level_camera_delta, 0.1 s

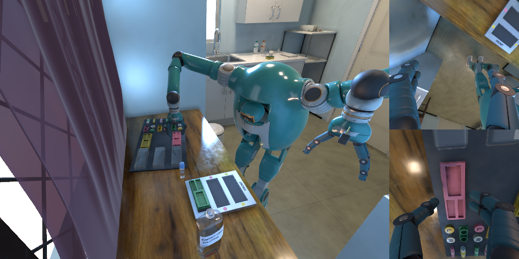R -125 628 975, 1 100 0, -100 1 -7, 58, tips 0 -38 145, 12 37 147, -12 37 147. L 411 386 431, 0 100 0, -68 0 73, 126, tips 0 75 145, 12 -74 147, -12 -74 147. Base. Camera 689, -1 53 85, 100 2 0

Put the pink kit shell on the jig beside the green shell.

R500522504500500500501t500500500i500500500m500500500 L500500500 B500500500
